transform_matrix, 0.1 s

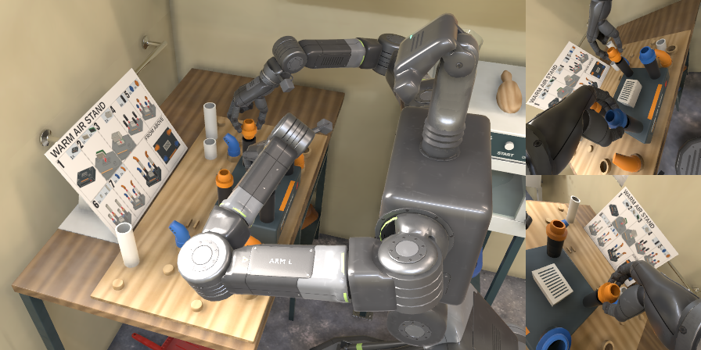R 466 -293 209, 0 0 -100, 92 40 0, 34, tips 15 22 124, 24 73 126, 6 70 125, -10 43 56, -22 42 51. L 354 -102 209, 0 1 -100, -77 63 1, 34, tips 15 -23 124, 24 -71 125, 6 -72 125, -10 -42 56, -22 -42 51. Base. Camera 90 770 1009, 23 -72 -65, -95 -31 0
right matrix: -0.402 0.916 -0.003 0.466 0.916 0.402 -0.002 -0.293 0.000 -0.004 -1.000 0.209; gripper: 0.034; thumb: 0.015 0.022 0.124; index: 0.024 0.073 0.126; middle: 0.006 0.070 0.125; ring: -0.010 0.043 0.056; little: -0.022 0.042 0.051
left matrix: -0.633 -0.774 -0.002 0.354 -0.774 0.633 0.006 -0.102 -0.003 0.005 -1.000 0.209; gripper: 0.034; thumb: 0.015 -0.023 0.124; index: 0.024 -0.071 0.125; middle: 0.006 -0.072 0.125; ring: -0.010 -0.042 0.056; little: -0.022 -0.042 0.051
base: 0.000 0.000 0.000

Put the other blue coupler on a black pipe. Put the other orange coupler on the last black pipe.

right matrix: -0.401 0.916 -0.003 0.467 0.916 0.401 -0.001 -0.294 0.001 -0.003 -1.000 0.203; gripper: 0.019; thumb: 0.018 0.049 0.116; index: 0.022 0.056 0.122; middle: 0.006 0.059 0.121; ring: -0.010 0.042 0.056; little: -0.021 0.041 0.051
left matrix: -0.633 -0.774 0.000 0.353 -0.774 0.633 -0.002 -0.102 0.002 -0.001 -1.000 0.203; gripper: 0.019; thumb: 0.019 -0.059 0.111; index: 0.022 -0.052 0.120; middle: 0.006 -0.054 0.118; ring: -0.010 -0.041 0.057; little: -0.021 -0.041 0.052
